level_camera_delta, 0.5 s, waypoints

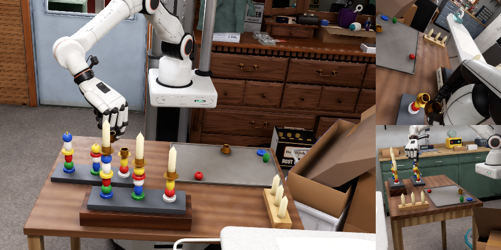R -195 690 1271, 3 100 1, 92 -2 -40, 9, tips 22 44 176, 22 86 178, 10 64 90, -14 60 80, -31 60 72. Camera 874, 4 45 89, 100 -8 0

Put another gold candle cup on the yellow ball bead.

R472496490500500501491t501511497i501490497m500500500r500500500l501500500
